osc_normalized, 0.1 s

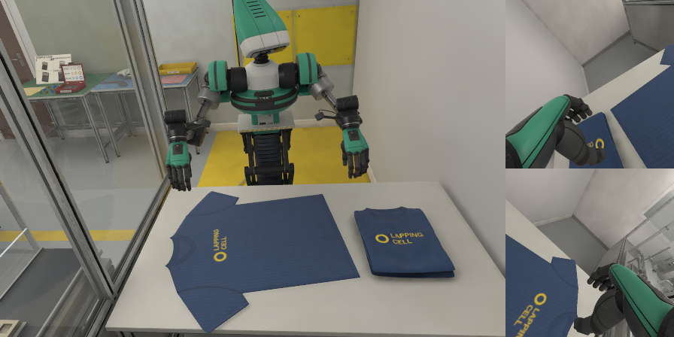R 616 -289 346, 0 1 -100, 100 6 0, 65, tips 15 5 125, 21 85 125, 4 85 125, -12 85 122, -27 87 110. L 594 267 332, -1 0 -100, -100 -6 1, 64, tips 15 -7 125, 21 -85 125, 4 -86 125, -12 -85 122, -27 -87 110. Base. Camera 1578 -23 977, -85 -4 -53, 1 100 -8

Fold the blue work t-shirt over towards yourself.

[0.059, -0.074, 0.016, 0.016, 0.003, 0.003, -0.22, 0.000, 0.013, 0.000, 0.000, 0.000, 0.000, 0.000, 0.000, 0.000, 0.000, 0.000, 0.000, 0.000, 0.000, 0.000, 0.082, -0.026, 0.016, 0.000, 0.000, 0.000, -0.21, 0.000, -0.007, 0.000, 0.000, 0.000, 0.000, 0.000, 0.009, 0.000, 0.000, 0.000, 0.000, 0.000, 0.000, 0.000, 0.000, 0.000, 0.000]
